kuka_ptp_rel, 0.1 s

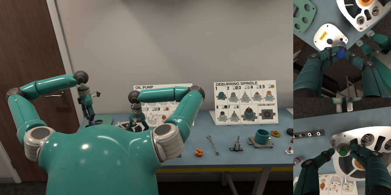R joints 97 54 -75 120 94 -85 0, 374 -89 140, 0 1 -100, 6 100 1, 37, tips 0 -28 146, 12 26 147, -12 28 147. L joints 102 69 -63 120 -70 97 -64, 374 166 259, 0 -1 -100, -76 -65 1, 9, tips 0 13 145, 12 -14 146, -12 -14 146. Torso joints 469. Base. Camera -506 -210 828, 89 6 -46, 4 -100 -6

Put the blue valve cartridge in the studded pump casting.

R: PTP_REL {A1 0.58, A2 0.43, A3 0.59, A4 -0.09, A5 0.99, A6 -0.55, A7 -0.34}
R: GRIP(38.1)
L: PTP_REL {A1 0.23, A2 -1.18, A3 -0.20, A4 -0.13, A5 -0.24, A6 -0.15, A7 1.00}
L: GRIP(0.0)
